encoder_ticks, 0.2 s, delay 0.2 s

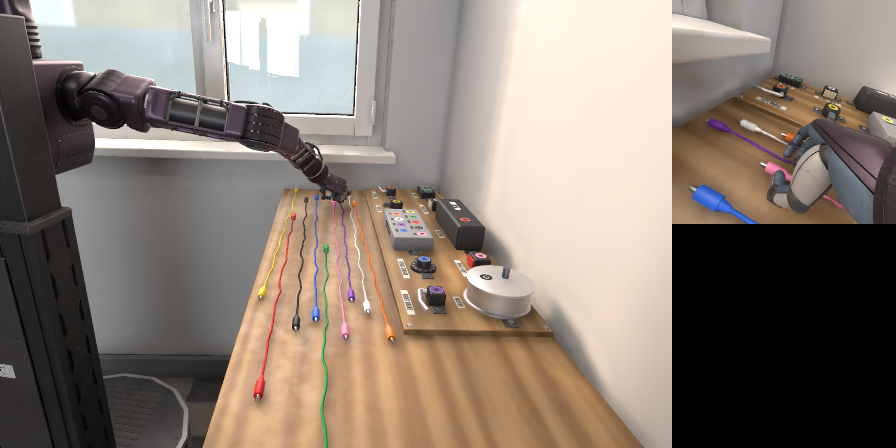R joints 26 82 -49 82 38 -45 115, 456 -585 15, 43 8 -90, 17 -99 0, 11, tips 14 23 90, 14 56 92, 5 37 62, -8 33 56, -18 33 50. Torso joints 614. Base. Camera -790 -745 420, 93 11 -36, 13 -99 3
2346,2983,1491,2982,2484,1539,3358,11,14,23,90,14,56,92,5,37,62,-8,33,56,-18,33,50,614,0,0,2048

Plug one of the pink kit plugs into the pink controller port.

2355,2942,1492,2923,2477,1559,3328,10,14,23,91,15,56,92,6,37,62,-8,33,55,-17,33,51,614,0,0,2048
